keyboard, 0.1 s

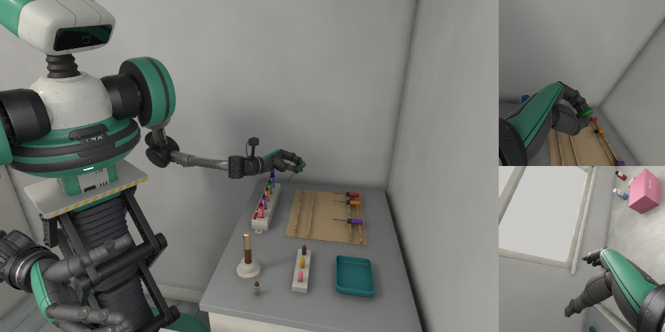R -185 308 327, 97 -17 15, 20 30 -93, 96, tips 15 -12 123, 21 106 124, 4 106 125, -13 107 122, -28 104 102. L 151 457 977, 92 34 -17, -24 18 -95, 10, tips 15 -33 124, 23 -59 125, 6 -58 125, -11 -43 56, -22 -42 51. Base. Camera 610, -2 42 91, 100 4 0

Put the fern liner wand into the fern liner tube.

L> a20 r5 w9 k2 e1 l5 x10
